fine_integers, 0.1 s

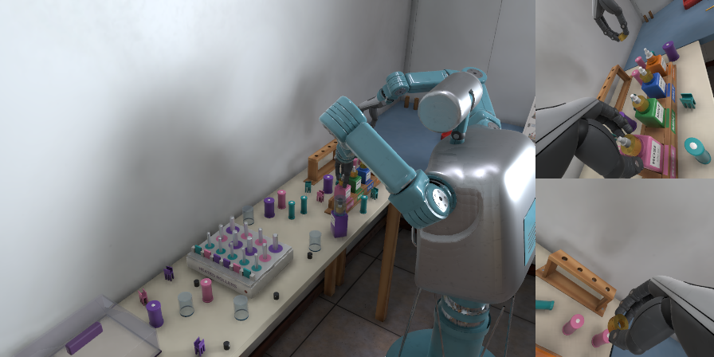R 542 -298 992, 0 0 -100, 98 -17 0, 19, tips 15 29 124, 24 63 125, 6 63 125. L 475 -8 916, 0 1 -100, -71 71 1, 37, tips 15 -21 124, 24 -73 125, 6 -73 125. Base. Camera -222 1298 1784, 53 -68 -50, -79 -61 -2
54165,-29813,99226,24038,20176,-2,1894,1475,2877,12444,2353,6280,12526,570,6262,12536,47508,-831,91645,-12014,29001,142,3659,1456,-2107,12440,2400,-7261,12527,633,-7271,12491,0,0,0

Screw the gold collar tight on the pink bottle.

54171,-29813,99210,24041,20177,-1,407,1655,5165,11656,2229,5073,12125,559,5235,12120,47539,-950,91660,-15424,27385,17,3704,1476,-2036,12441,2404,-7311,12524,635,-7277,12487,3,1,0
